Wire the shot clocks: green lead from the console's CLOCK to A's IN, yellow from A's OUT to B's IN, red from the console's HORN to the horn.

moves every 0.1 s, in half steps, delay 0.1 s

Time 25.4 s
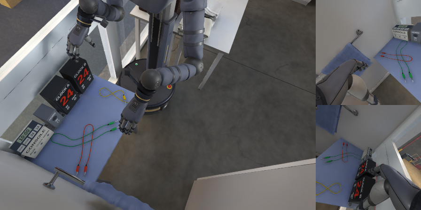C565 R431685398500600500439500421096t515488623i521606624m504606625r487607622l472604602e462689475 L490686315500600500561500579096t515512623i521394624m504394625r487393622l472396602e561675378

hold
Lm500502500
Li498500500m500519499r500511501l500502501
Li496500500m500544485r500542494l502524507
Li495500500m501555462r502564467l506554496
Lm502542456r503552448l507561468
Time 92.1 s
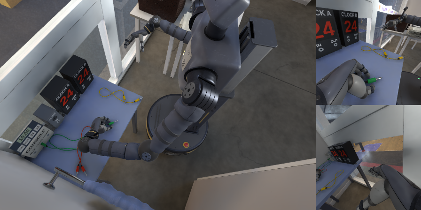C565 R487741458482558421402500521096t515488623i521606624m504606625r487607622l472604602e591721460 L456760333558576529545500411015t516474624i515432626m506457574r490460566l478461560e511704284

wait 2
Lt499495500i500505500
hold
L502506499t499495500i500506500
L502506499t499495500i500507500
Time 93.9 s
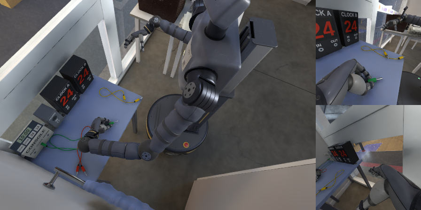C565 R487741458482558421402500521096t515488623i521606624m504606625r487607622l472604602e591721460 L456760333558576529545500411000t516464624i516443626m506456569r490460561l479460554e511704284

Lm500500497r500499497l500500498
hold
L502498499
L502488499m500500497r500499498l500499499
L500474500t502481493i504520492
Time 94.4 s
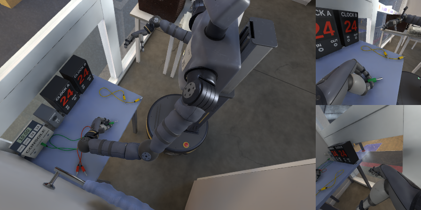C565 R487741458482558421402500521096t515488623i521606624m504606625r487607622l472604602e591721460 L456760333558576529545500411000t516464624i516443626m506456566r490459558l479460552e511704284

L500464500t501488496i502514495m500499498l500499499
L502468499t501490497i500511496m500499499r499499499l500499499
Lt503490497
Lt504489497r499498499
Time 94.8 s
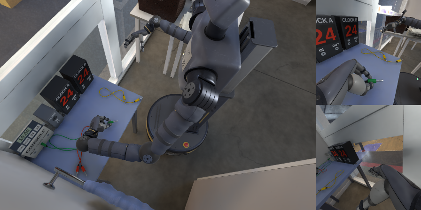C565 R487741458482558421402500521096t515488623i521606624m504606625r487607622l472604602e591721460 L456754332558576529545500411001t514465624i516443626m506455563r490458556l478458551e512703281

hold
hold
hold
L496498505500494500500
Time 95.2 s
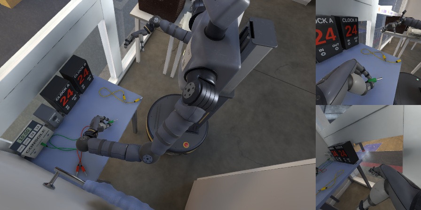C565 R487741458482558421402500521096t515488623i521606624m504606625r487607622l472604602e591721460 L456754332558576529545500411001t516465624i516443626m506455563r489457556l478458551e512703281

L491498508500488500500
L486496511500478500500e511500488
L482496516500470500500
L481496519500464500500
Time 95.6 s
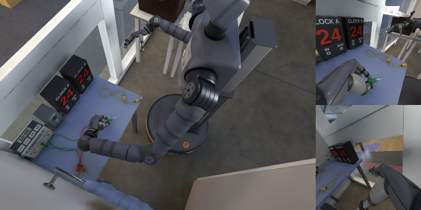C565 R487741458483558421402500521096t515488623i521606624m504606625r487607622l472604602e591721460 L453753335554576536555500417001t516465624i516443626m506455563r489457556l478458551e514704280

L479496520500462500500
L478494521500462500500
L476494522500462500500
L479496523500462500500
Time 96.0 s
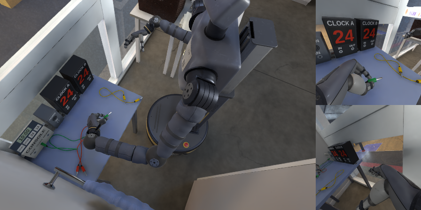C565 R487741458482558421402500521096t515488623i521606624m504606625r487607622l472604602e591721460 L448752340542576549576499435001t516465624i516443626m506455563r489457556l478458551e519706278

L479496523500462500500
L479494523499460503500
L478494521499460503500
L477494516500462500500
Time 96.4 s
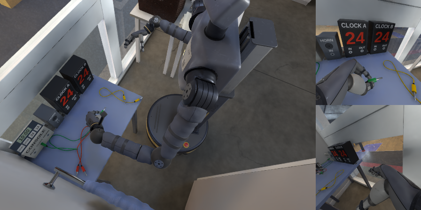C565 R487741458483558421402500521096t515488623i521606624m504606625r487607622l472604602e591721460 L443751345526577559592500460001t516465624i516443626m506455563r489457556l478458551e525708277

L475494513500462500500
L474494507500462500500
L471494499500462500500
L469494496500462500500
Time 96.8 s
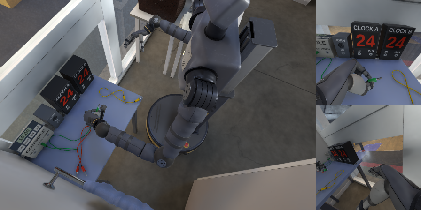C565 R487741458482558421402500521096t515488623i521606624m504606625r487607622l472604602e591721460 L435750347506577564600500491001t516465624i516443626m506455563r489457556l478458551e529711279

L469494496500460500500
L471494495500460500500t501488496i502512496
L470494493500462500500
L468494494500462500500
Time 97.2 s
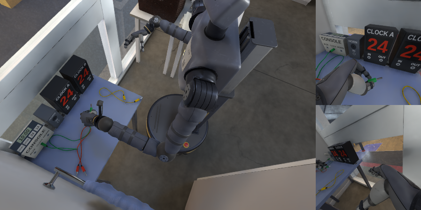C565 R487741458482558421402500521096t515488623i521606624m504606625r487607622l472604602e591721460 L428748346487576563598500520001t516465624i516443626m506455563r489457556l478458551e532717288

L469494496498460501500t501486495i502515494
L470494497497460499500t501483494i503517493
L470494497499462498500t502481493i504519492
L469494496500462500500t502479492i504521491e492516566
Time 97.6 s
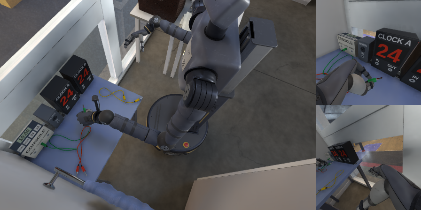C565 R487741458482558421402500521096t515488623i521606624m504606625r487607622l472604602e591721460 L421747345472577558590500544000t516465624i516444626m506455563r489457556l478458551e533722299

L470498497498462501500t502477491i503523490e486508549
L474502500498462501500t503480492i500521491e480500536
L480506503500462500500t504482493i502518492e480498529
L485514507500462500500t504488497i501511496e478498525
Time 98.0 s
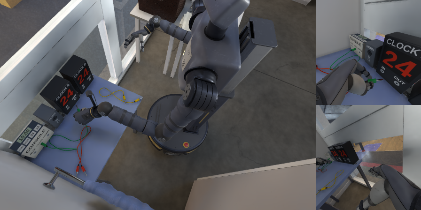C565 R487741458482558421402500521096t515488623i521606624m504606625r487607622l472604602e591721460 L415747344457577548574500568000t515464624i519444626m506455563r489457556l478458551e530724310

L488520507498460501500t504490497i500510496e476496526
L490520506500462500500t503489497e476494529
L493518507500466500500t501489496e475492528
L494514506500474500500e478492521
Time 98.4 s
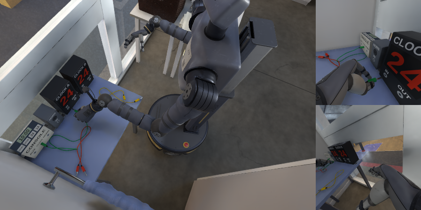C565 R487741458482558421402500521096t515488623i521606624m504606625r487607622l472604602e591721460 L412751345445577534552500586001t517465625i516443626m506455563r489457556l478458551e525723316

L496510505500484500500e484494512
L498504501500492500500
hold
hold
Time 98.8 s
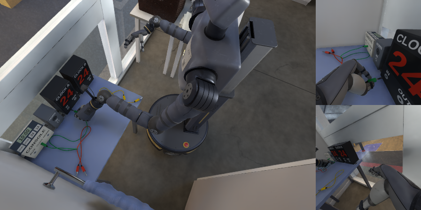C565 R487741458482558421402500521096t515488623i521606624m504606625r487607622l472604602e591721460 L411753346442577527542500591001t517465624i516443626m506455563r489457556l478458551e522722319

hold
L493498504499502498500e488496496
L487496506e479492492
L480496510e474488495
L479498511501502497500e473486498
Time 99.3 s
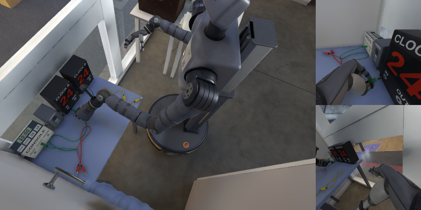C565 R487741458482558421402500521096t515488623i521606624m504606625r487607622l472604602e591722460 L409752346442577527543500590001t517465624i516443626m506455563r489457556l478458551e518720318

L482496509e476486499
L486498504500500500500e482490494
Le491494496
hold
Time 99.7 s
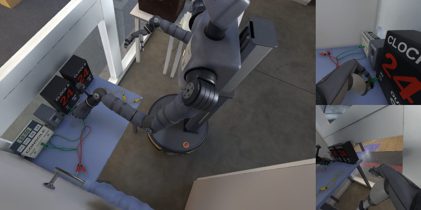C565 R487741458482558421402500521096t515488623i521606624m504606625r487607622l472604602e591721460 L406752348443578528543500590001t517465624i516443626m506455563r489457556l478458551e515718318

hold
hold
L498502504
L494502506e488494496
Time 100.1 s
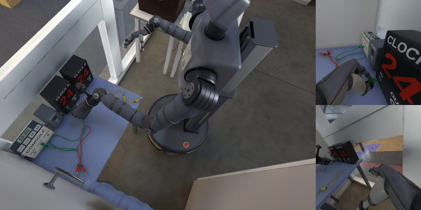C565 R487741458482558421402500521096t515488623i521606624m504606625r487607622l472604602e591721460 L406752348443577528543500590001t517465624i516443626m506455563r489457556l478458551e514718318

L492500505e484490489
L492500503t501487496i502514495e485490491
Lt502485495i503516494
L497500502t502483494i503518493
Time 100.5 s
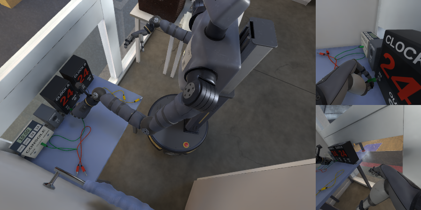C565 R487741458482558421402500521096t515488623i521606624m504606625r487607622l472604602e591721460 L405752349443577527543500590000t516464624i516443626m506455563r489457556l478458551e512716316

Lt503481493i504520492
Lt503479492i504522491
Lt502478491i502524489
Lt501486495i498515493
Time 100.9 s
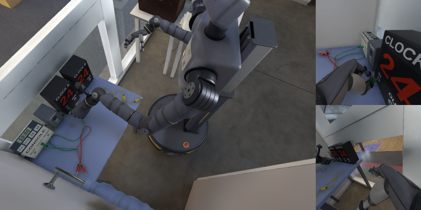C565 R487741458482558421402500521096t515488623i521606624m504606625r487607622l472604602e591721460 L404751349443577528543500590000t518460623i522449625m506455563r489457556l478458551e511716316

Lt501494498i501508497
Lt501500500i503501500
Lt502502500i504499500
Lt500508500i502492500m500501503r500501502l500501501
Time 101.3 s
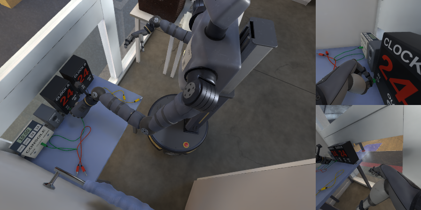C565 R487741458482558421402500521096t515488623i521606624m504606625r487607622l472604602e591721460 L404751349442577528543500590000t517459623i519448625m506455563r489457556l478458551e511716316

Lt498511501i499490500m500501507r501504503l501503503
Lt497513502i497488501m500502507r500501505l500501504
Lt498507502i495493501m500500506r500501504l500501503
Lt499501501i497498501m500500505r500499505l501500506
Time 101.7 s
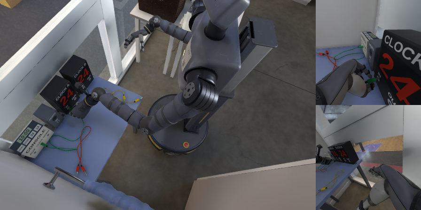C565 R487741458482558421402500521096t515488623i521606624m504606625r487607622l472604602e591721460 L404752349443577528543500590010t516471624i519437625m506457570r490459560l478460554e511716316

Li497501500r500501505
hold
L503500498t500499500m500500501r500500502
L510502494r500500501
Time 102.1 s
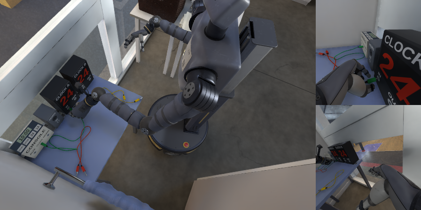C565 R487741458482558421402500521096t515488623i521606624m504606625r487607622l472604602e591721460 L404752349443577528543500590009t515471625i515436626m506457573r490460565l479461559e511716316

L515504490
L516502492
L512502493
hold
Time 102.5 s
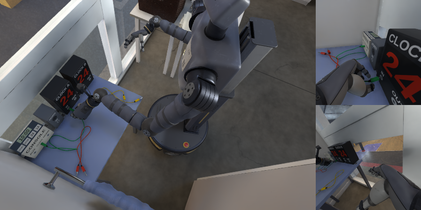C565 R487741458482558421402500521096t515488623i521606624m504606625r487607622l472604602e591721460 L407753348443577528543500590009t515470625i515436625m507457574r490460566l479460559e515718314

hold
hold
Lt500494500i501505500
hold
Lt500494500i501505500
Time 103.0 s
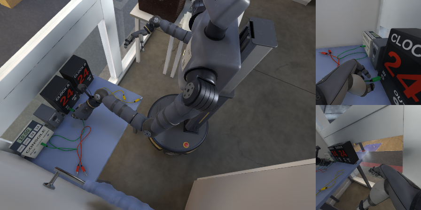C565 R487741458482558421402500521096t515488623i521606624m504606625r487607622l472604602e591721460 L408753347443577528543500590005t515468625i516439626m507457574r490460566l479460559e515718314

Lt499494500i500505500
Lt499495500i500505500
L502500499t500494500i501505500
Lt501493498i501506498
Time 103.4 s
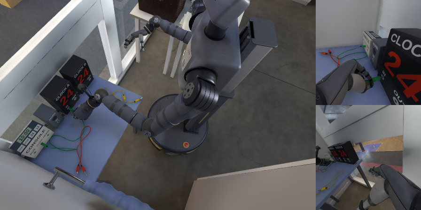C565 R487741458482558421402500521096t515488623i521606624m504606625r487607622l472604602e591721460 L408753347443577528543500590000t515462625i516444626m506457574r490460566l479460559e515718314

Lt502480492i503520492m500500498r500500498l500500498
Lt503469485i505530485m500500497r500500497
L500500500t504465482i507533482m500500497l500500497
Lt504466483m500500497r500500497
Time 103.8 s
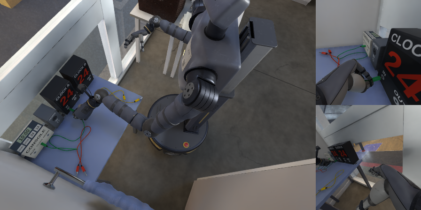C565 R487741458482558421402500521096t515488623i521606624m504606625r487607622l472604602e591721460 L408753347443577528543500590000t515460625i516446626m507457571r490460563l479460557e515718314

Lm500500497r500500497l501499498
Lm500500497l501499498
Lm500500497r500500497l501499498
L498500501
L497500502m500500497r500499497l500500498
L493498504
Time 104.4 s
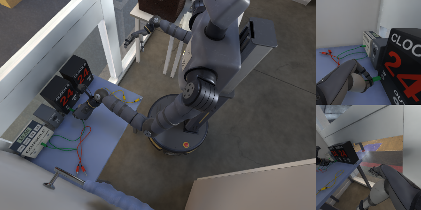C565 R487741458482558421402500521096t515488623i521606624m504606625r487607622l472604602e591721460 L408753347443577528543500590000t515460625i516446626m507456567r490460559l479459554e515718314

L485498507m500500497l500500498
L480498510
L477498512m500499498r499499499l500499499
L472500512
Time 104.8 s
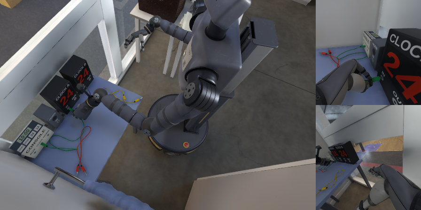C565 R487741458482558421402499521096t515488623i521606624m504606625r487607622l472604602e591721460 L407753347444578527543500591000t513460625i516446626m507456564r490459557l479459552e513717315

R497502502 L470500516
L468500517r500499499l500500499
hold
L475500516
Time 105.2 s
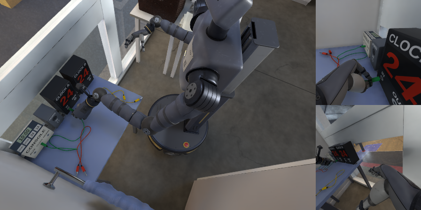C565 R488740458482558421402499521096t515488623i521606624m504606625r487607622l472604602e591721460 L407753347444579526542500591000t512460625i516446626m507455563r490458556l478458551e512716316

R492506503499500498500 L483500511
L486500508
hold
L485500510
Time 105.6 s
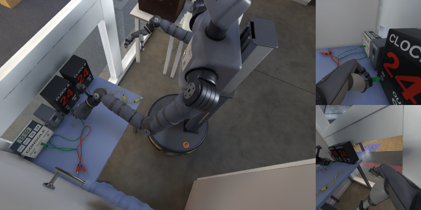C565 R487741458482558420402500521096t515488623i521606624m504606625r487607622l472604602e591721460 L407753347443578526542500591000t512460625i516446626m507455563r490458556l478459551e513717316

R497502499 L485500510
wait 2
L483500515
L482500516
L478500518
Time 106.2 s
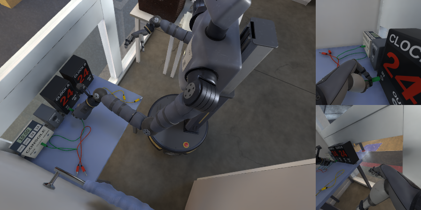C565 R487741458482558420402500521096t515488623i521606624m504606625r487607622l472604602e591721460 L407753347443578526542500591000t512460625i516446626m507455563r490458556l478459551e513717316

L476498522
L474498523
L477502519
hold
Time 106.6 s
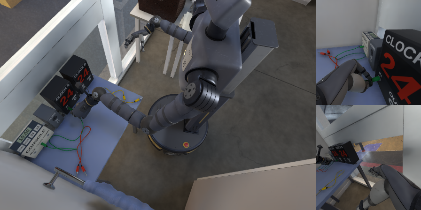C565 R487741458483558420402500521096t515488623i521606624m504606625r487607622l472604602e591721460 L405752349443578526542500591000t513460625i516446626m507455563r490458556l478459551e512716318

L490502511
L498502504
R497502502 L500502500
hold
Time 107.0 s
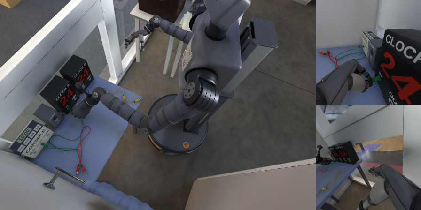C565 R487741458483558420402500521096t515488623i521606624m504606625r487607622l472604602e591721460 L405752349443578527543500590000t513460625i516446626m507455563r490458556l478459551e512717317

L499502503
hold
R497500499 L499502503
Lt505470485i506528485m500500501r500500501l500500501
Lt503487494i502513494m500502503r500500503l501502502
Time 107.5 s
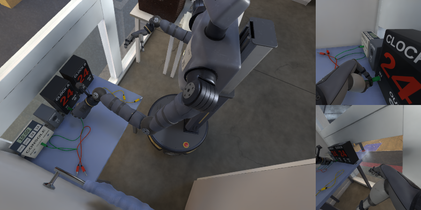C565 R487741458482558420402500521096t515488623i521606624m504606625r487607622l472604602e591721460 L405752349443577527543500590000t514460625i516446626m507455563r490458556l478459551e513717317

R501500502 L499502503t502507499i500494499m500500506r500502508l501502505
Lt501514500i499487500m500501506l501502507
Lt501514500i499486500r500501503
Li499489500m500500502r500500502
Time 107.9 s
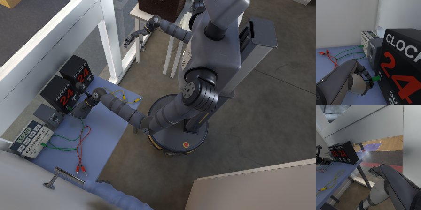C565 R487741458483558420402500521096t515488623i521606624m504606625r487607622l472604602e591721460 L405753349443577528543500590007t515469624i516438625m507456569r490460563l479461557e513717317

Lt500503500i499497500m500500502r500500502l500500502
Li500501500
L501496497t500499500m500500502r500500502e496498490
L505490497m499500502
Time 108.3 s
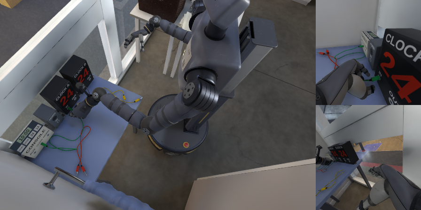C565 R487741458483558420402500521096t515488623i521606624m504606625r487607622l472604602e591721460 L405753349443577528543500590015t515475624i515432625m507457571r490460565l478461559e512717316

L513478494m499500502
L520466490m500500502
L528450485
L536436482
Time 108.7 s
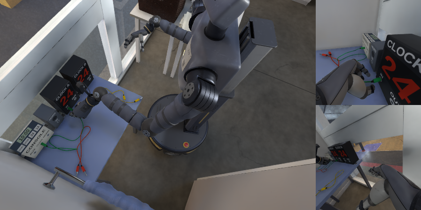C565 R487741458483558420402500521096t515488623i521606624m504606625r487607622l472604602e591721460 L408748348443577528543500590015t515474624i515432625m506457573r490460566l478461560e514717313

L538428481
L539428483e510498470
L533440484
L521460489
